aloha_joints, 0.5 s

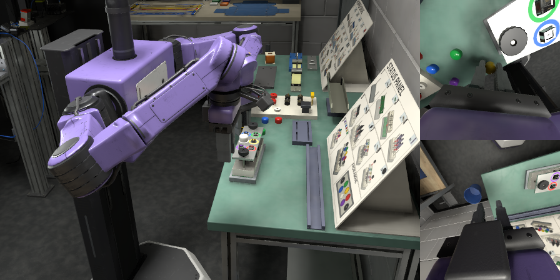R joints 105 63 104 113 -14 -146 -71, 421 -259 182, 0 0 -100, -6 100 0, 28. L joints 94 45 94 129 -46 -115 -93, 360 105 42, 0 0 -100, -58 -82 0, 23. Torso joints 656. Camera 662 -1039 672, -29 82 -49, 95 31 -4
[1.632, 0.794, 1.641, 2.248, -0.801, -2.005, -1.631, 0.24, 1.834, 1.105, 1.808, 1.976, -0.238, -2.544, -1.239, 0.30, 0.656]

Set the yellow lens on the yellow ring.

[1.913, 0.478, 1.616, 2.040, -0.556, -1.970, -1.180, 0.12, 1.836, 1.104, 1.807, 1.973, -0.235, -2.546, -1.238, 0.30, 0.655]
